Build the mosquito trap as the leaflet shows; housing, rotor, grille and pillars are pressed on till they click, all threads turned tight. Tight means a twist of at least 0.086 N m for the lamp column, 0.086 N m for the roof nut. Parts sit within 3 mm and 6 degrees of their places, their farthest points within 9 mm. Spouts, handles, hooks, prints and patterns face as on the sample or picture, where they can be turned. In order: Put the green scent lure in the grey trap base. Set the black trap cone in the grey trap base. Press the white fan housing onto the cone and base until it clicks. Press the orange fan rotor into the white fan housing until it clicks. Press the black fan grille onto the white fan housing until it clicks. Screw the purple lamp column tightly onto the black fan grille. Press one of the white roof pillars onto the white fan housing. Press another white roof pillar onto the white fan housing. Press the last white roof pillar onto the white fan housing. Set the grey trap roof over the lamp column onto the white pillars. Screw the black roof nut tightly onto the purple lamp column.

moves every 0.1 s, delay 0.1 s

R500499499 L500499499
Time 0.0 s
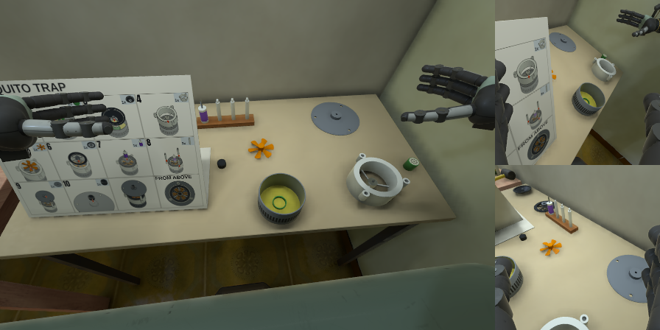C555 R594577353424531557558495581126t500425645i523574647m500574647r477574647e640586244 L438566324584529546555461426126t500576645i523426647m500426647r477426647e373500226

R500499499501500501500
R499500499503500503500
R499500498505500505500
R500500498506500507500
R500500499506500508500
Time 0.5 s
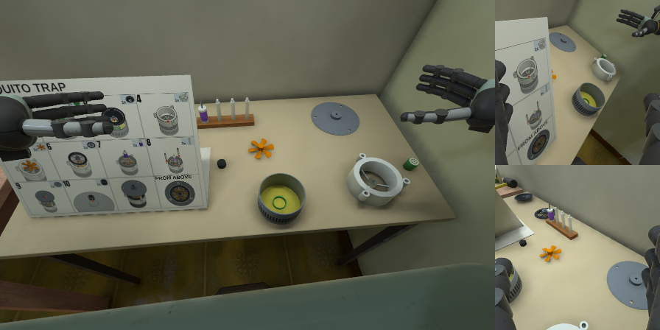C555 R594577353422522558559494581126t500425645i523574647m500574647r477574647e637591242 L439566324584530546555461426126t500576645i523426647m500426647r477426647e373500227

R500500499504501507500
R500500499503501504500 L499500499
hold
hold
hold
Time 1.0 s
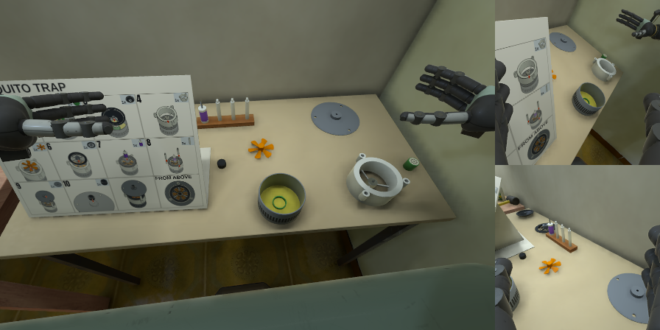C555 R594577353421514560560495580126t500425645i523574647m500574647r477574647e635595241 L438566324584530546555461426126t500576645i523426647m500426647r477426647e373500227

hold
hold
R499498497
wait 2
R500499499
hold
R499500498
R497505492
R494511484500501499500
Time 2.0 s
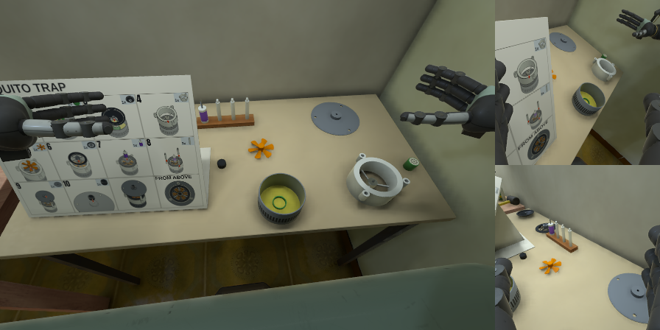C555 R593578352421514560559495580126t500425645i523574647m500574647r477574647e634596239 L438566324584530546555461426126t500576645i523426647m500426647r477426647e373500227

R491519473500502499500
R488526465499502499500
R486529461499503498500
R485531459500503498500
R485532458500502499500e467512453
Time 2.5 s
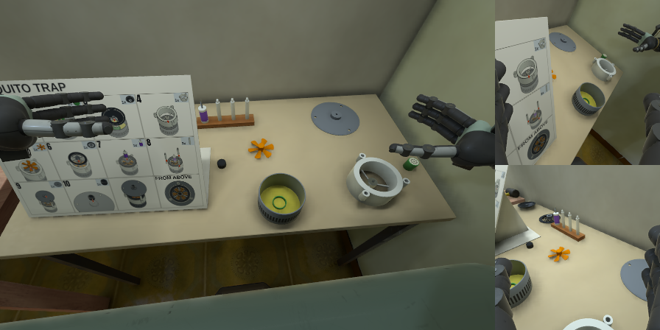C555 R587593334425517564564493577126t500425645i523574647m500574647r477574647e621607220 L438566324584530546555461426126t500576645i523426647m500426647r477426647e373500227

R485532458500502499500e466506453
R485532458500503498500
R485532458500503498500
R485532459499502498500
R486532459499502498500
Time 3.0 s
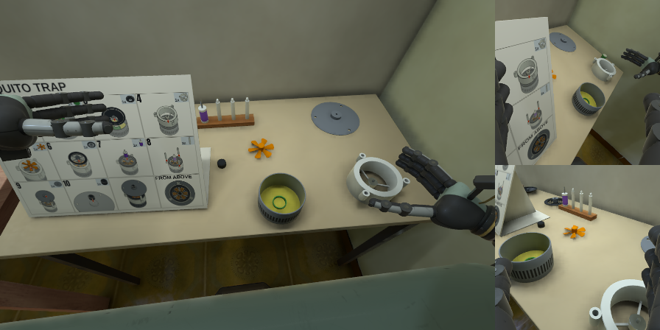C554 R580609314429519568567492573126t500425645i523574647m500574647r477574647e600608195 L438566325584530546554461426126t500576645i523426647m500426647r477426647e373500227

R486532459500503499500
R485532459500503499500
R485532459499502498500
R486532460499502498500
R487531461499502498500
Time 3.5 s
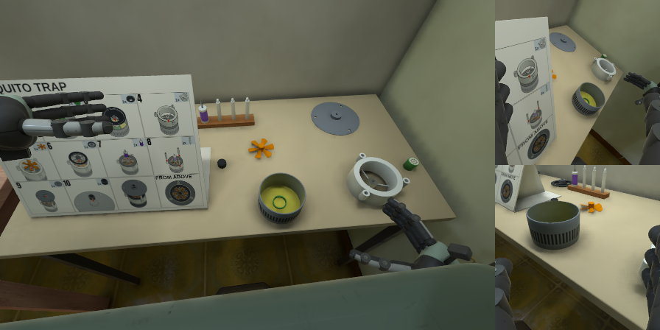C554 R572627291433522571571490570126t500425645i523574647m500574647r477574647e578598177 L438566325584529546554461426126t500576645i523426647m500426647r477426647e373500227

R488527465499502499500
R492521474500502499500
R495514483500501499500
R498507492
hold
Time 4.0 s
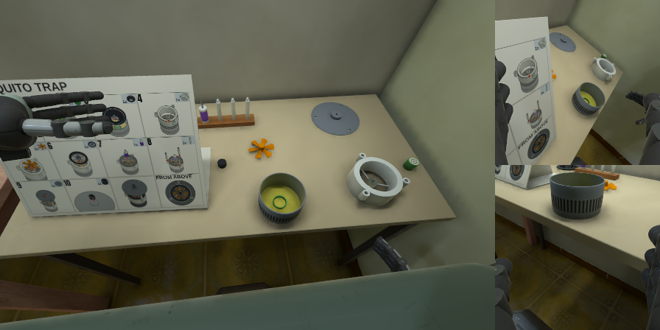C554 R567639277436523574573489567126t500425645i523574647m500574647r477574647e569592172 L439566325584529546554461426126t500576645i523426647m500426647r477426647e374500227

hold
hold
hold
hold
R501500501
hold
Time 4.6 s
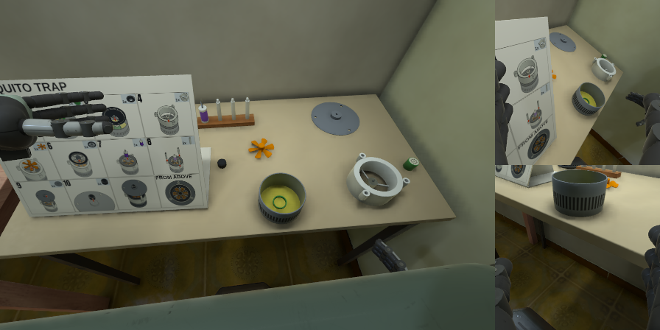C554 R567639277436523573573489567126t500425645i523574647m500574647r477574647e569592172 L438566325584529546555461426126t500576645i523426647m500426647r477426647e373500227

hold
R501500500
R501498500 L501498500
R501494500e499495501 L501493500e500494500
R501488500e499489501 L501487499e500487500
R501483500e499483501 L501482499e500482500
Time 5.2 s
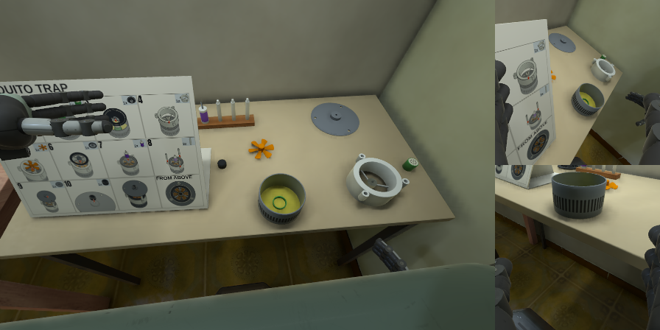C554 R567639277436523573573489567126t500425645i523574647m500574647r477574647e569593172 L439566324584529546554461426126t500576645i523426647m500426647r477426647e374500227

R501478500e499479500 L501478500e500479499
R501473500e499476499 L501473500e501477498
R501475500e500476499 L501474500e501477498
R500478500e500478499 L501477500e501478500
R500479500e500479500 L501479500e500480500
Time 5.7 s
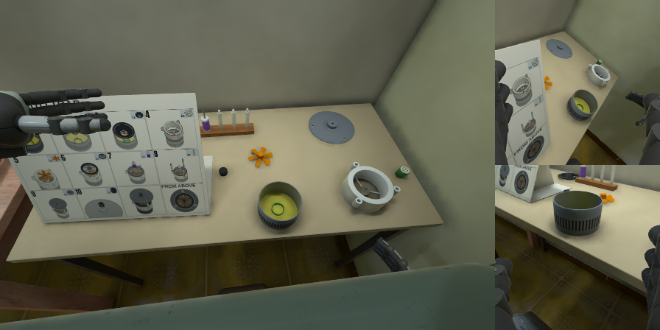C554 R567637277436523573573489567126t500425645i523574647m500574647r477574647e569593172 L439564324584530546555461426126t500576645i523426647m500426647r477426647e374500226

R501480500e500480500 L501480500e500480500
R501481500e500480500 L501480500e500480501
R500481500e500480500 L500480500e500480501
R500479500e499480500 L500480500e499480500
R501479500e500479500 L501479500e499480500
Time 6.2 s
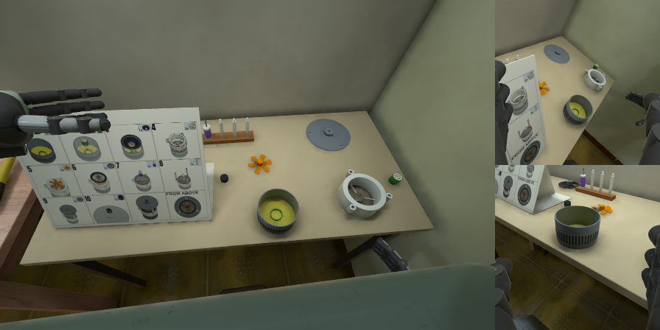C554 R567637277436523573573489567126t500425645i523574647m500574647r477574647e569592172 L438564324584530546555461426126t500576645i523426647m500426647r477426647e374499226

R501479500e500479500 L501479500e500479500
R501479500e500479500 L501478500e500479500
R501480500e500480500 L501480500e500479500
R501481500e500480500 L501480500e500480500
R501480500e500480500 L501480500e500480500
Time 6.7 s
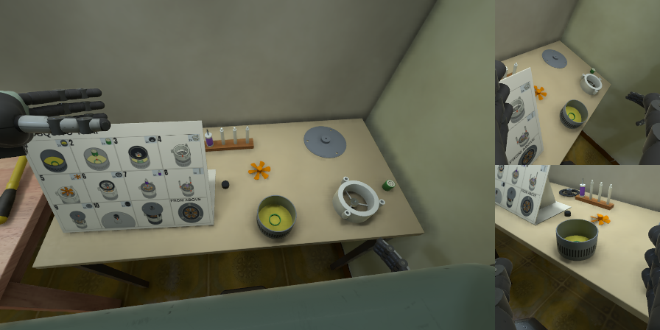C554 R567637277436523573573489567126t500425645i523574647m500574647r477574647e569592172 L438564325584530546555461426126t500576645i523426647m500426647r477426647e374499226

R501483500e500481501 L501482500e499481502
R500488500e501484501 L501488499e498484503
L501494500e499492502
R501499500
L501499500
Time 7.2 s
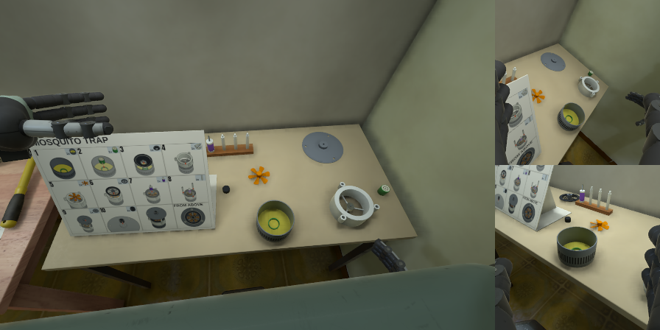C554 R567639278436523573573489567126t500425645i523574647m500574647r477574647e569593172 L438566325584529546554461426126t500576645i523426647m500426647r477426647e373500227

hold
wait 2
Li500497499r500497499
Li500489495r500489495
Li500482491r500482491
Li500481489r500481489
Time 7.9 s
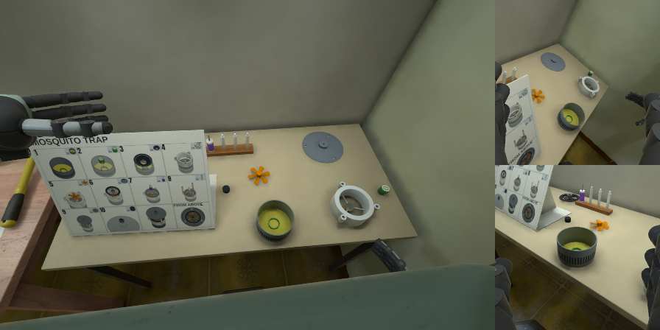C554 R567639277436523573573489567126t500425645i523574647m500574647r477574647e569593172 L438566324584529546554461426126t500576645i523417643m500426647r477417643e374500227

Li500484490r500484490
Li500489491r500489491
Li500491493r500491493
hold
hold
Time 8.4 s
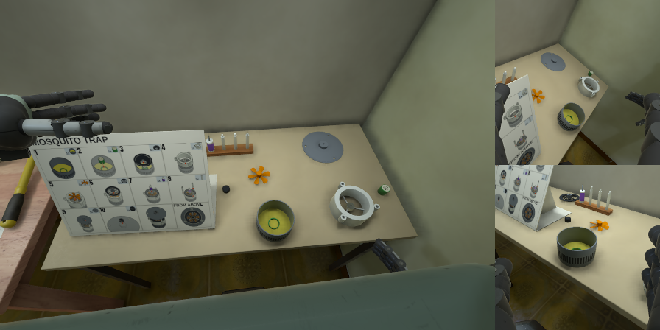C554 R567639277436523573573489567126t500425645i523574647m500574647r477574647e569593172 L438566324584529546555461426126t500576645i523398630m500426647r477398630e374500227

hold
L499500501499499499500
L497501502498498498500
L495502503497496497500e494509495
L492502504495495496500e491513491
L490503504493494494500e490516491
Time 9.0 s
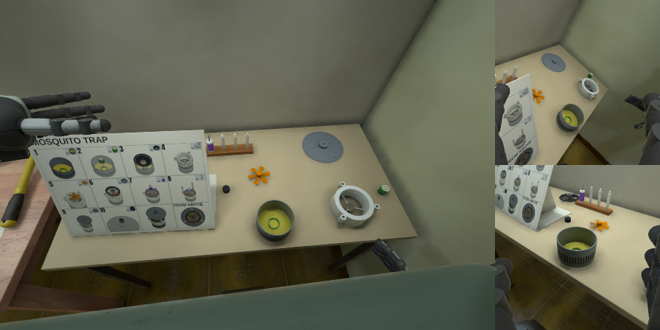C554 R567639277436523573573489567126t500425645i523574647m500574647r477574647e569593172 L436567326583528549556457429126t500576645i523397629m500426647r477397629e371503225

L489506505492493492500e489519492
L489508506491492491500e488523492
L489509508489491490500e488525491
L490512509487491488500e487530493
L493514509486492487500e486534495
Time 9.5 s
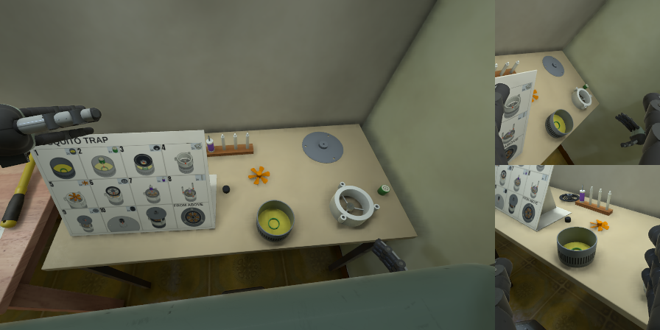C554 R567639277436523573573489567126t500425645i523574647m500574647r477574647e569593172 L430571329580523556556436447126t500576645i523397629m500426647r477397629e365517221

L496516510484492486500e487536498
L500519511482493485500e487539501
L506522511481494483500e488543506
L512524512480496483500e490544512
L519526513478498483500e491544515
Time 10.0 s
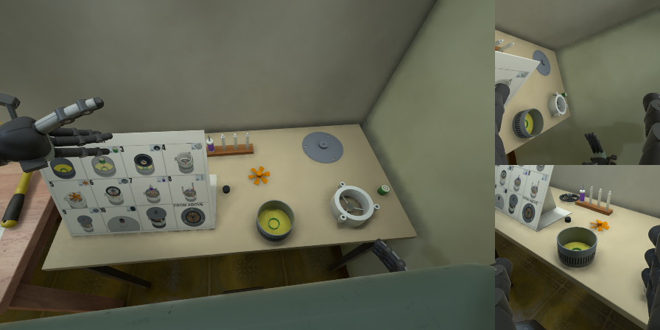C554 R567639278436523573573489567126t500425645i523574647m500574647r477574647e569593172 L429582335579519559537409479126t500576645i523397629m500426647r477397629e358539223

L526525513477499484500e493543521
L533524512476501486500
L541526510474503487500
L547524508474504488500e503536538
L552522505474506491500e506528543
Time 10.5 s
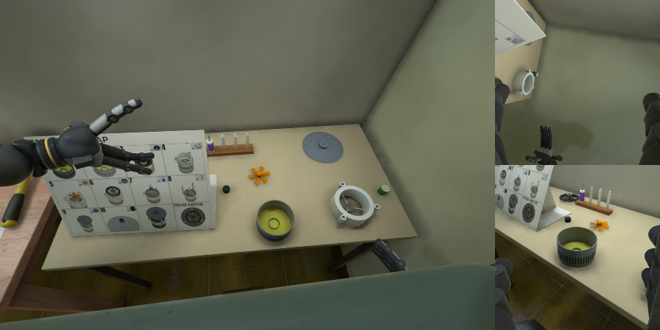C554 R567639277436523573573489567126t500425645i523574647m500574647r477574647e569593172 L449597342586520547507404528126t500576645i523397629m500426647r477397629e357562239

L556521502473508495500e510523550
L558521497473509498500e514520552
L557519494474509502500e517513553
L555519489475509505500e521506555
L550519486476508509500e524499554
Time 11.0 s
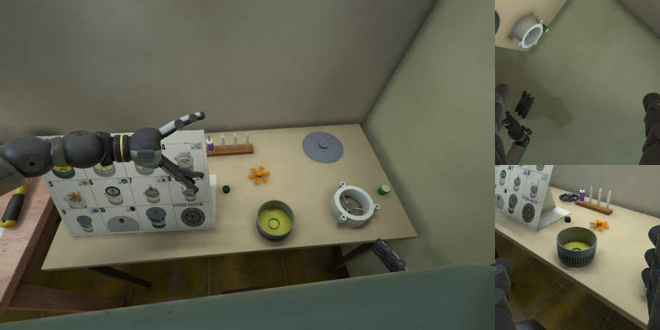C554 R567639277436523573573489567126t500425645i523574647m500574647r477574647e569593172 L477608340592533521511426566126t500576645i523397629m500426647r477397629e365571267

L546520483478508513500e528495554
L538520482480507516500e530488551
L530520482482505519500e531481547
L522520483485504521500e533477544
L514520485488502523500e534474539
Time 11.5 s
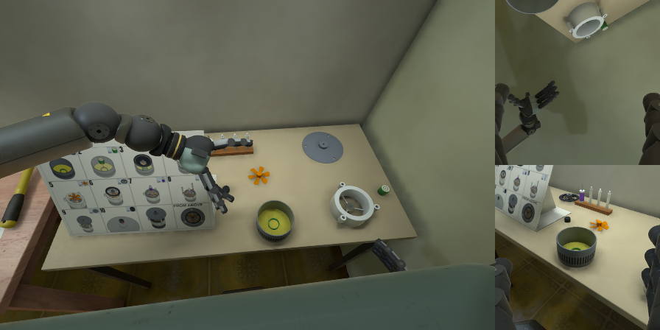C555 R567639277436523573573489567126t500425645i523574647m500574647r477574647e569593172 L497620331580560493535463586126t500576645i523397629m500426647r477397629e381564294

L507519488491501524500e536472536
L500517491494499524500e535471531
L494515495496498524500e534470526
L489511499498497524500e534469522
L486509502500496523500e534471517
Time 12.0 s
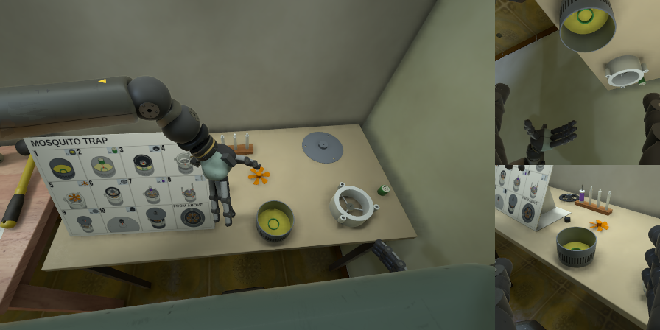C555 R567639277436523573573489567126t500425645i523574647m500574647r477574647e569593172 L497631326547587483543494590126t500576645i523397629m500426647r477397629e399548310

L485505505502495521500e533472514
L484503505503495519500e528476510
L483501507504496517500e524477507
L484500507504496515500e522480505
L486497507504496513500e520483504
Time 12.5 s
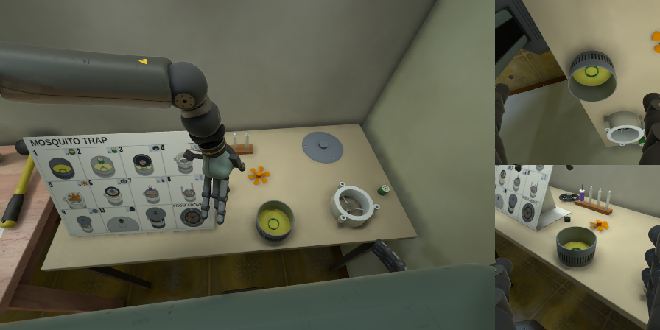C555 R567639277436523573573489567126t500425645i523574647m500574647r477574647e568593172 L488634330514598490535505594126t500576645i523397629m500426647r477397629e414535315

L488497505504496510500e516486502
L491497504503497508500
L493498503502498505500
L496499501501499503500
L498499500501500501500
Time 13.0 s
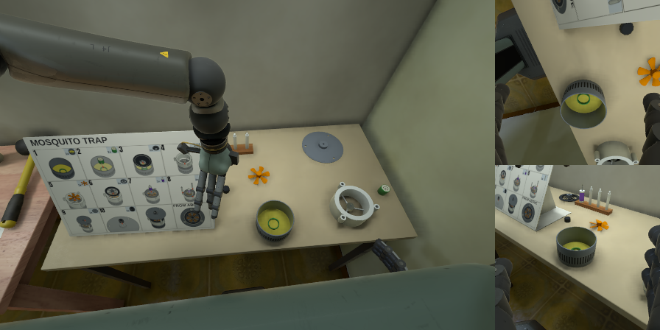C555 R567639277436523573573489567126t500425645i523574647m500574647r477574647e568593172 L482633333499600496528505596126t500576645i523397629m500426647r477397629e419531316

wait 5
L499499498
hold
L499499498
hold
hold
